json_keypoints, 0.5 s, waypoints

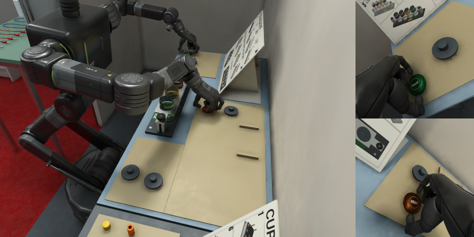R 546 25 9, 0 0 -100, 100 1 0, 35, tips 15 12 111, 15 81 112, 6 44 74, -10 40 66, -21 39 60. L 358 509 8, 0 0 -100, -100 -1 0, 35, tips 15 -13 111, 15 -81 112, 7 -44 74, -10 -41 66, -21 -39 59. Base. Camera 630 -805 660, -19 74 -65, 97 25 0
{"right": {"points": [545.8, 25.5, 128.8, 518.0, 25.3, 8.8, 573.4, 25.6, 8.7], "thumb": [15.1, 12.0, 111.1], "index": [15.1, 81.2, 111.9], "middle": [6.1, 43.7, 74.0], "ring": [-9.8, 40.1, 65.9], "little": [-21.1, 38.9, 59.9]}, "left": {"points": [357.3, 508.9, 128.3, 330.2, 508.4, 8.2, 385.1, 508.9, 8.4], "thumb": [15.3, -12.6, 110.8], "index": [15.4, -81.3, 112.2], "middle": [6.5, -43.7, 73.8], "ring": [-9.8, -40.6, 65.7], "little": [-21.4, -39.1, 59.3]}, "base": [0.0, 0.0, 0.000]}

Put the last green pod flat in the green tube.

{"right": {"points": [544.9, 25.2, 119.1, 517.5, 24.6, -1.0, 572.7, 25.3, -0.9], "thumb": [15.1, 11.9, 111.1], "index": [15.2, 81.0, 111.7], "middle": [6.1, 43.5, 73.6], "ring": [-9.8, 39.7, 65.3], "little": [-21.7, 39.6, 59.3]}, "left": {"points": [356.8, 509.4, 119.0, 329.7, 509.0, -1.1, 384.8, 509.5, -0.9], "thumb": [15.3, -12.5, 110.8], "index": [15.4, -81.2, 112.3], "middle": [6.6, -44.1, 73.5], "ring": [-9.8, -40.3, 65.9], "little": [-21.2, -39.2, 59.3]}, "base": [0.3, -0.1, 0.000]}
